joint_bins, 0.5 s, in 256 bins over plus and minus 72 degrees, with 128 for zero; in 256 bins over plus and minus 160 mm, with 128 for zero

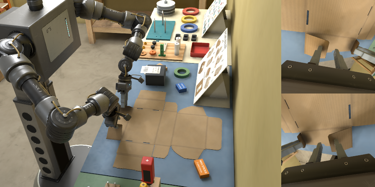R joints 65 32 -91 110 -58 -14 -29, 411 -84 67, -5 44 -90, 10 -89 -44, 37. L joints 65 29 -96 115 -53 -25 -11, 394 56 65, 5 -44 -90, 10 -89 44, 36. Torso joints 816. Base. Camera 939 -1105 1103, -29 74 -61, 95 32 -6

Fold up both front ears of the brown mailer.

124 124 128 123 132 126 124 84 125 123 128 121 131 127 124 84 128 128 128 128
